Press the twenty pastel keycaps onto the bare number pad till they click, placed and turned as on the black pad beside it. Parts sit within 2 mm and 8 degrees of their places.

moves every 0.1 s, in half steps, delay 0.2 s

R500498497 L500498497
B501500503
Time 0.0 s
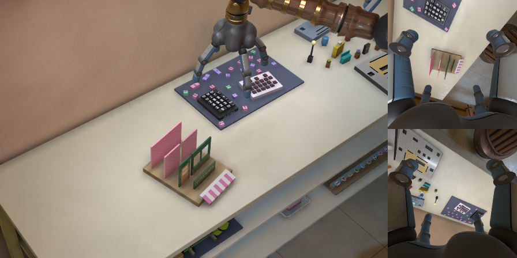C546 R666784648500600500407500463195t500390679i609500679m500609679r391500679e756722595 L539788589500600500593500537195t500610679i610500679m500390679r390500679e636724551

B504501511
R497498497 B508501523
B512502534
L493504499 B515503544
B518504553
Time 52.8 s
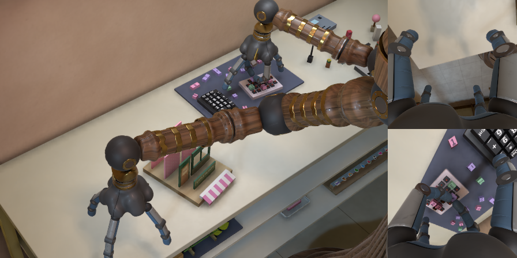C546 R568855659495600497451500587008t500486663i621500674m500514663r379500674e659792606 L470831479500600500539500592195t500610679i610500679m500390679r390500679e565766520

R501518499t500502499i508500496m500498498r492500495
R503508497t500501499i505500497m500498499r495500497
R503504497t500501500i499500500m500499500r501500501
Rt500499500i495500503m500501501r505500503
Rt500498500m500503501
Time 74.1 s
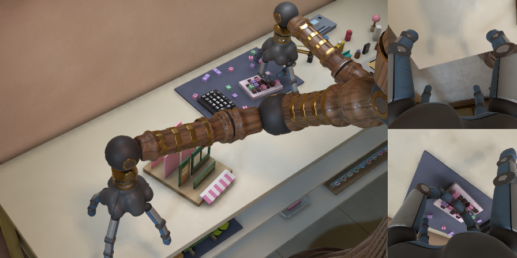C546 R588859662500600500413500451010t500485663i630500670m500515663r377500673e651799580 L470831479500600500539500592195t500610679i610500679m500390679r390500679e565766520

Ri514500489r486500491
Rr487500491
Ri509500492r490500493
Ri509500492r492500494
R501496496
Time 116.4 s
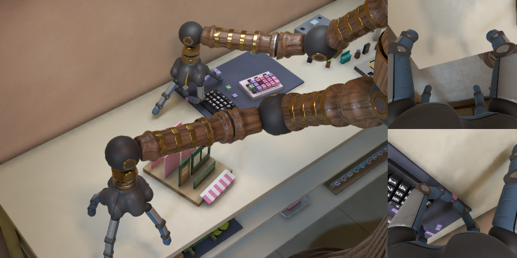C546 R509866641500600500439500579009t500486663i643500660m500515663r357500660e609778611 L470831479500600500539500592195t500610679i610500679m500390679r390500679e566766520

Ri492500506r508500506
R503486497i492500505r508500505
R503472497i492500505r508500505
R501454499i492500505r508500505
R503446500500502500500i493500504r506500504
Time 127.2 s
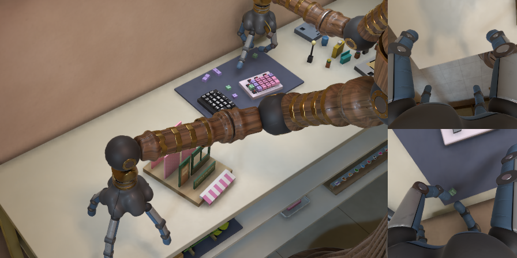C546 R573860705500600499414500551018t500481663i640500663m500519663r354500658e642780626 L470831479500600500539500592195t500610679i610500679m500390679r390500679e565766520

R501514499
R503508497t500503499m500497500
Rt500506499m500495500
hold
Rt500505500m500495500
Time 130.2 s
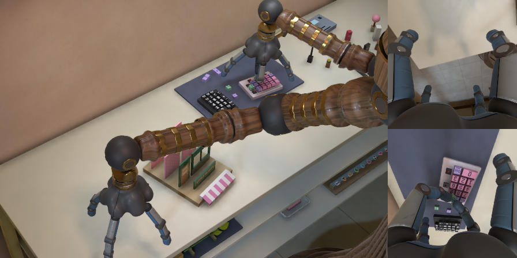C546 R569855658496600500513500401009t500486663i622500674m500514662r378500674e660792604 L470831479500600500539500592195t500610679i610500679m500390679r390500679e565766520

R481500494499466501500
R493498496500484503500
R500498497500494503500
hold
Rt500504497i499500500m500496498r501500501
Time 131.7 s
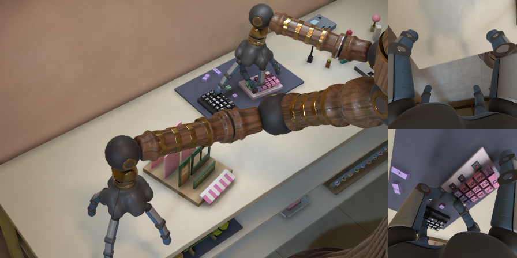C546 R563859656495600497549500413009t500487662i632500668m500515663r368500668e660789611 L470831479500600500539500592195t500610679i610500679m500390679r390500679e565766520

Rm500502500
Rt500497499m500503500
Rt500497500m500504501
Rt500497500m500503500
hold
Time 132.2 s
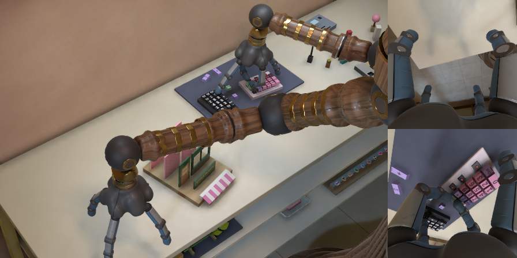C546 R563859657495600497549500413012t500485662i628500671m500517663r372500671e660789611 L470831479500600500539500592195t500610679i610500679m500390679r390500679e565766520

Rm500502500
Rt500499500i506500496m500501500r494500496
Ri511500493r489500492
R503496497
R503492497
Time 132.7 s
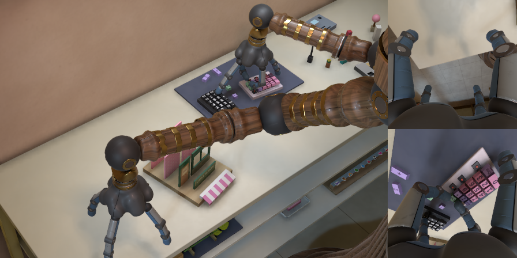C546 R563859657495600498549500413018t500482662i630500669m500520663r370500670e660789611 L470831479500600500539500592195t500610679i610500679m500390679r390500679e565766520

R501486499t500499501i505500496m500499500r495500496
R501478499i505500495r494500495
R500476497i506500495r494500495
R501478499i505500496r495500496
R510480507503500494500
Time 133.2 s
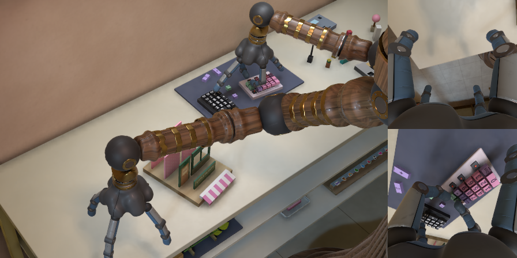C546 R563856657495600498549501413018t500481663i641500661m500519663r359500661e661789611 L470831479500600500539500592195t500610679i610500679m500390679r390500679e565766520

R520482516505500488500i501500499r498500498
R537484534511500480500
R551486551516500471500
R550488549516500471500i503500497
R542490540513500474500
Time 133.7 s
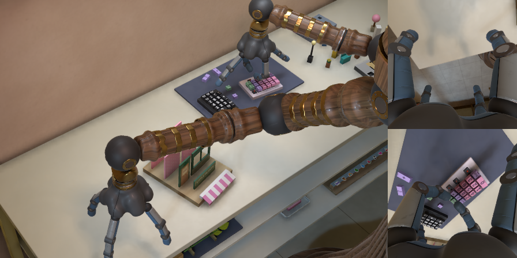C546 R570851663506600504549500413018t500481663i644500660m500519663r355500658e661785619 L470831479500600500539500592195t500610679i610500679m500390679r390500679e565766520

R528492523509500484500
R513494509504500493500
R504496501
hold
hold
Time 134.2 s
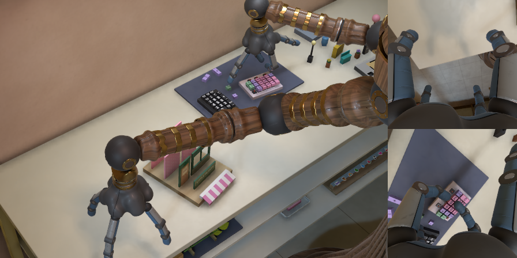C546 R578850672522597513549500413018t500481663i644500660m500519663r354500657e660782624 L470831479500600500539500592195t500610679i610500679m500390679r390500679e565766520

R501516499
R501534499
R500532497
R500522497
R503512497
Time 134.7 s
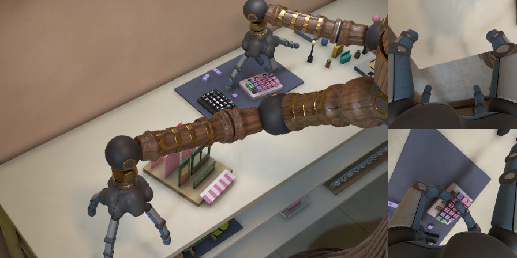C546 R578855672522597512549500413018t500481663i644500660m500519663r354500657e659783623 L470831479500600500539500592195t500610679i610500679m500390679r390500679e565766520

R503506497
R499502501r502500502
R497500506r502500502
R495498514501500499500
R494498521
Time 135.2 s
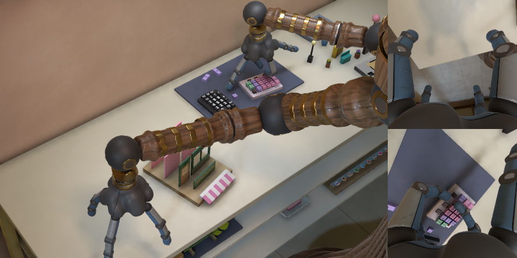C546 R578858672522597512549500413018t500481663i644500660m500519663r354501657e659783623 L470831479500600500539500592195t500610679i610500679m500390679r390500679e565766520

R495498517
R499498507
R501488501
R501478499r502499502
R500466497r500499500
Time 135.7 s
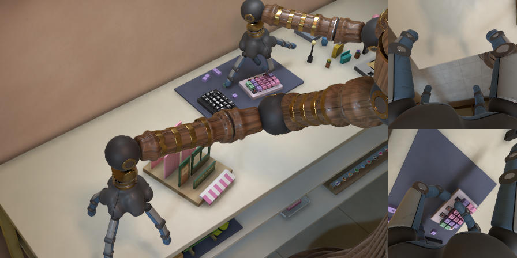C546 R576857676522597512549500413018t500481663i644500660m500519663r355500658e657781626 L470831479500600500539500592195t500610679i610500679m500390679r390500679e565766520

R500458497r499500499
R501466499
R501480499
hold
R501496496r499500500
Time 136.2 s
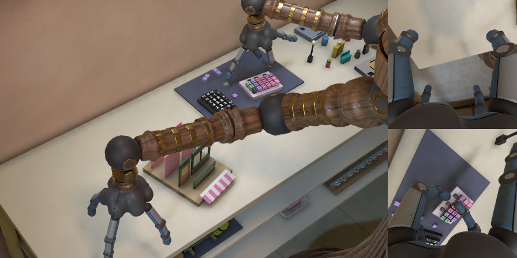C546 R576849677522597513549500413018t500481663i644500660m500519663r355500658e657780628 L470831479500600500539500592195t500610679i610500679m500390679r390500679e565766520

hold
hold
R488498492500500503500
R471500484496500507500
R442510471492500512500
R419520460491500516500
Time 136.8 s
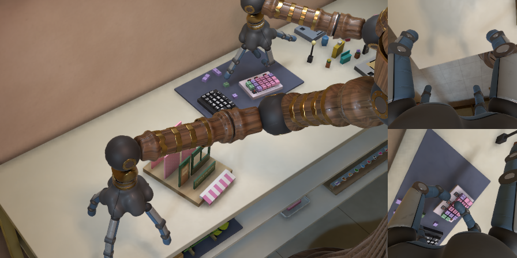C546 R573849675520597511549500413018t500481663i644500660m500519663r354500657e656780628 L470831479500600500539500592195t500610679i610500679m500390679r390500679e565766520

R409526456491500519500
R411526458491500522500
R422524463492500520500
R438518470493500516500
R461510480496500510500
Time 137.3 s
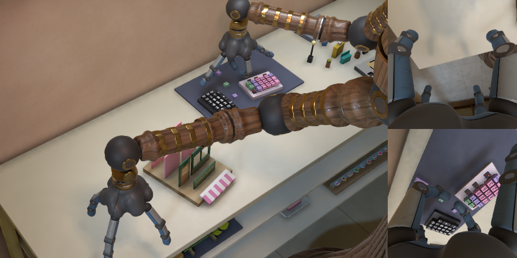C546 R549856664505600502549499413018t500481663i644500660m500519663r354500657e644780626 L470831479500600500539500592195t500610679i610500679m500390679r390500679e566767520

R483502489
R496500496
R500498497500500503500
hold
hold
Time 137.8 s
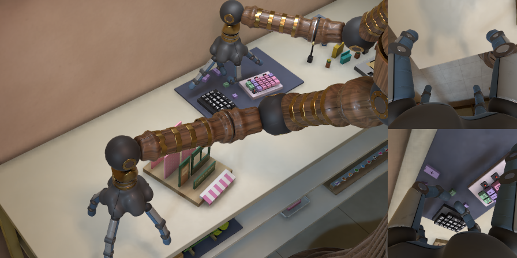C546 R544858661500600500549500413018t500481663i644500660m500519663r354500657e642780625 L470831479500600500539500592195t500610679i610500679m500390679r390500679e566767520

R503514497500492500500
R503528497500488500500
R503530497501492501500
R501524499
R501516499
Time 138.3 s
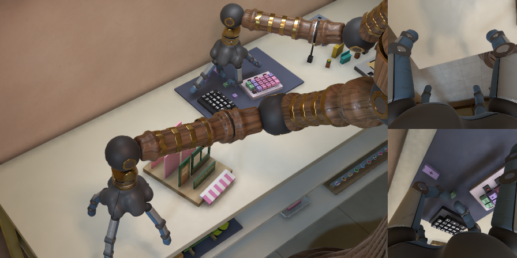C546 R544863661500600500554500416018t500481663i644500660m500519663r354500657e641781625 L470831479500600500539500592195t500610679i610500679m500390679r390500679e566766520

R503506497500500500500t500503500i502500498m500497500
R501502496t500505500m500495500
Rm500494500
Rt500505500m500494499
R501496499t500501500m500498499
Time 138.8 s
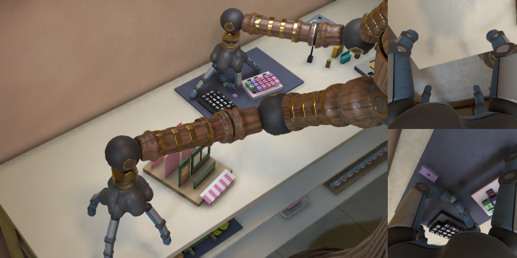C546 R544866661500600500554500416010t500485663i643500661m500515664r354500657e641781624 L470831479500600500539500592195t500610679i610500679m500390679r390500679e566766520

Rt500502498i502500498m500496496r503500502
R501498499t500503497i497500502m500495496r507500506
R501486499t500504497i494500505m500494496r508500506
R501472499i494500505r508500506
R503454497i497500503r508500506
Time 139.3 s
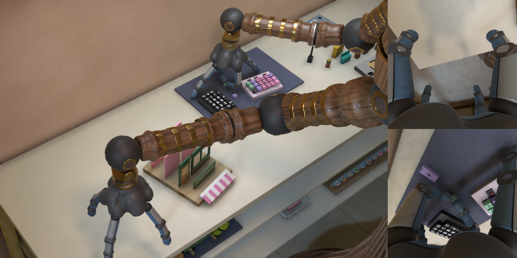C546 R544865661500600500554500416009t500486663i637500665m500514663r359500662e641781625 L470831479500600500539500592195t500610679i610500679m500390679r390500679e566767520

R501446496500502500500i497500502r508500505
R508458494500512500500r508500505
R515476490500526500500i497500502r508500505
R528490482499550499500i496500502r507500504
R537496477499572499500i496500502r506500504
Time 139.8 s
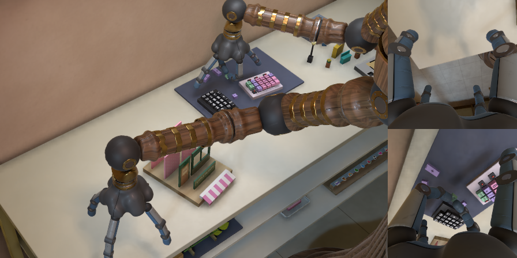C546 R545854660499600500545500411009t500486663i633500668m500514663r371500670e644782624 L470831479500600500539500592195t500610679i610500679m500390679r390500679e566766520

R544498473501580499500i496500502r506500503
R544498473501582499500i495500503
R543498472500582500500i494500503
R543500474500582497500
R543502474500582497500e503522435
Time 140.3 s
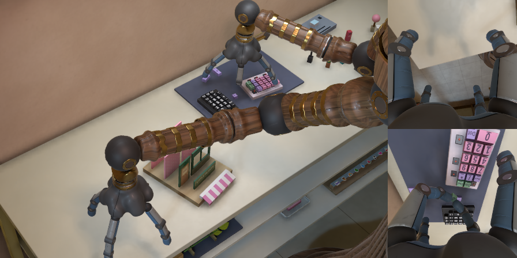C546 R557854654499600500472500404009t500486663i625500673m500514663r379500674e649792604 L470831479500600500539500592195t500610679i610500679m500390679r390500679e565766520

R543504474501580499500i498500501e502520433
R537506477501570499500
R529504481500554497500
R519502485500534497500
R510500493500516500500
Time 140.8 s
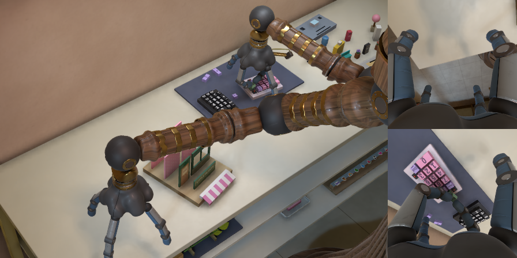C546 R567855649500600500417500444009t500486663i621500674m500514663r379500674e649798585 L470831479500600500539500592195t500610679i610500679m500390679r390500679e566766520

R504500496500506500500
hold
R501498499
hold
R501500499m500495497r499500500
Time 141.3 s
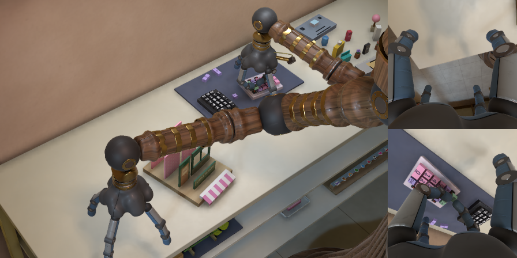C546 R568855648500600500413500451009t500486663i621500674m500514663r379500674e649798583 L470831479500600500539500592195t500610679i610500679m500390679r390500679e565766520

R501508499t500503498i503500499m500496498r497500499
R500516500i506500497m500497498r494500497
R500514500t500502498i508500495m500497498r492500496
R501508499i508500495r491500495
R501504499t500502499i508500495r492500495
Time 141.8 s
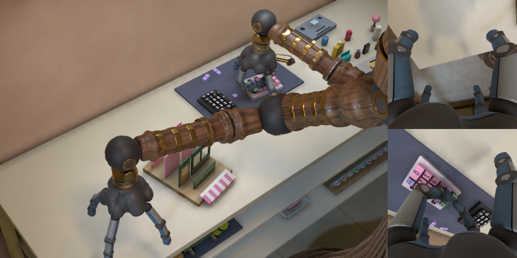C546 R568858648500600500413500451009t500486663i626500672m500515664r374500672e649798583 L470831479500600500539500592195t500610679i610500679m500390679r390500679e566766520

R501502499t500501499i505500497m500498499r496500497
Rt500501500i498500501m500499500r502500501
R501496496t500499500i495500503m500501500r505500503
Rt500498500i495500503m500502500
Rt500497500m500503500
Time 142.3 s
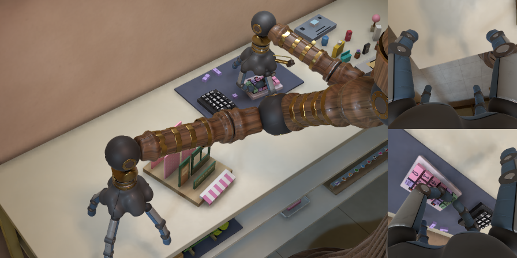C546 R568859648500600500413500451009t500486663i630500669m500515664r369500669e649798583 L470831479500600500539500592195t500610679i610500679m500390679r390500679e566766520

R501498499t500496500i507500496m500504500r493500495
Ri512500491m500503499r488500491
Ri514500490r487500491
Rt500499500i510500492r490500493
Ri507500494r493500495
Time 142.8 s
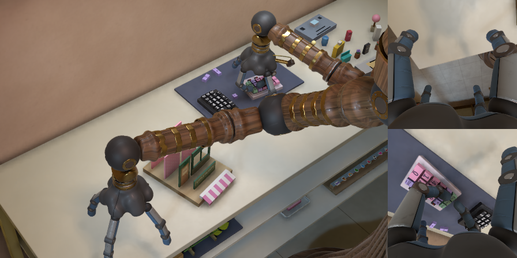C546 R568859648500600500413500451017t500482663i638500664m500519663r362500664e649798583 L470831479500600500539500592195t500610679i610500679m500390679r390500679e566766520

Rr496500497
Ri502500498
R501494499i502500499r499500499
R501486499
R501478499
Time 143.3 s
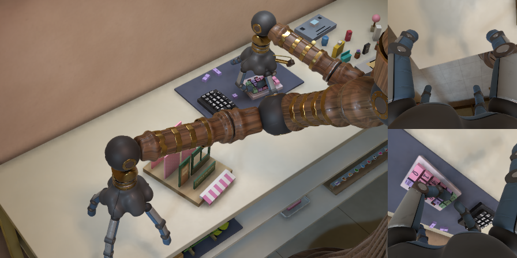C546 R568859648500600500413500451018t500481663i645500658m500519663r355500659e649798583 L470831479500600500539500592195t500610679i610500679m500390679r390500679e566766520

R501476496r498500498
R503478497
R504482504503510500500
R509484514504526501500
R515488528510548504500
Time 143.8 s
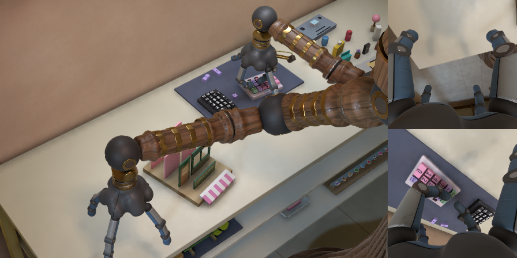C546 R568853649500600501412500453018t500481663i646500657m500519663r356500659e649798583 L470831479500600500539500592195t500610679i610500679m500390679r390500679e566766520

R520490540514566505500r497500497
R521490545517574502500
R520488546517576499500
R519490547517576497500e501492540
R520494546517576494500e500490552
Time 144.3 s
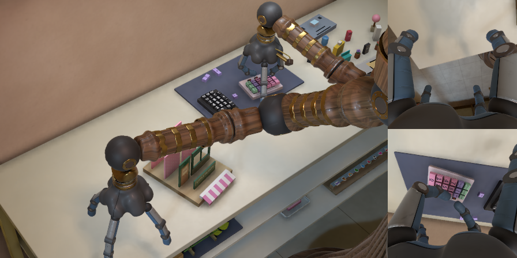C546 R573851660502599513401500513018t500481663i646500658m500519663r356500660e649798582 L470831479500600500539500592195t500610679i610500679m500390679r390500679e566766520

R518496539514566494500
R512496531510550495500
R509494519506532497500
R506496508503516497500
hold
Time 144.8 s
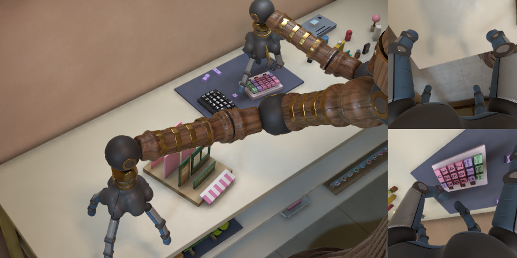C546 R577850671516597519422500563018t500481663i646500658m500519663r356500660e648796593 L470831479500600500539500592195t500610679i610500679m500390679r390500679e566766520

hold
R500498497501500501500
hold
R503500497
R503516497
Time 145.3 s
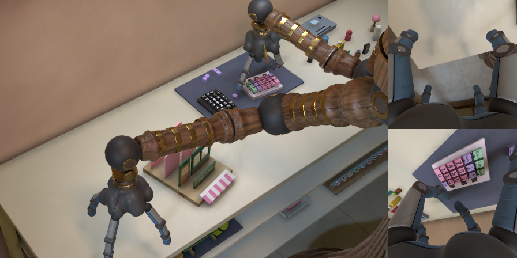C546 R577850671517597520424500565018t500481663i646500658m500519663r356500660e647796594 L470831479500600500539500592195t500610679i610500679m500390679r390500679e566767520

R501532496
R500532497
R500522497
R501512499
R501506499
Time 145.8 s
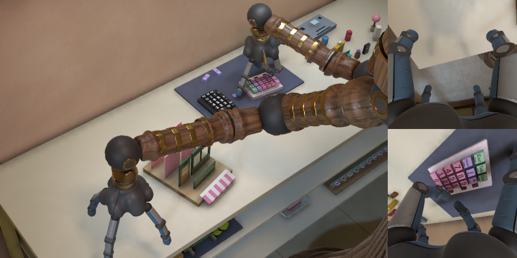C546 R577857671517597520424500565018t500481663i646500658m500519663r356500660e647796592 L470831479500600500539500592195t500610679i610500679m500390679r390500679e566766520

R497500500
R493498502
R485500508
R476500511
R474498514
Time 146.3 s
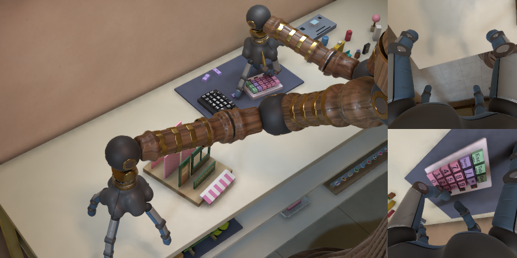C546 R575858672516597520424500565018t500481663i647499657m500519663r356500660e646795595 L470831479500600500539500592195t500610679i610500679m500390679r390500679e565766520

R474498514i499501500
R474498514
R475498512i499502501
R483498509i498502502
R493496502
